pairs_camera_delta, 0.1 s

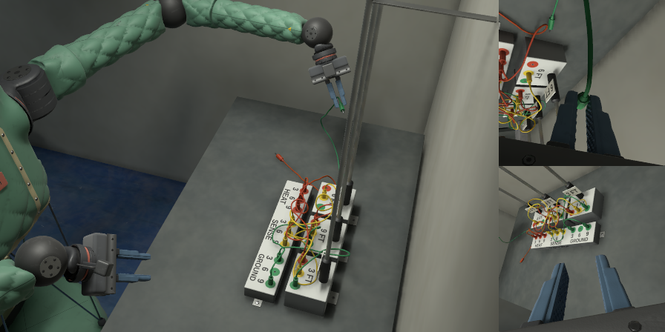R -210 201 1167, 74 17 66, 5 95 -30, 31. L 260 -182 1688, 32 94 6, 93 -30 -21, 11. Base. Camera 1249, 1 -74 -68

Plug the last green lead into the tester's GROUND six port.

R: position x=+0 y=+0 z=+0 | L: position x=-9 y=-17 z=-11 rotation rx=+1.1 ry=+2.3 rz=-0.5 grip=-11 | base forward=+0 left=+0 turn_left=+0.0
